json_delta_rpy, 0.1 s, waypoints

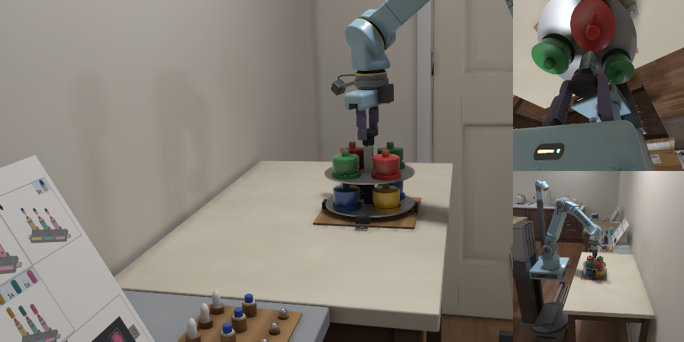R 452 -176 1032, -1 0 -100, -34 -94 0, 38. Base. Camera 265 1160 1287, 31 -92 -24, -95 -30 -6

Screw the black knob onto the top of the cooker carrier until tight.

{"arm": {"position": {"x": -0.1, "y": -0.3, "z": 1.1}, "grip": 0.67}, "base": {"forward": 0.0, "left": 0.5, "turn_left": 0.0}}
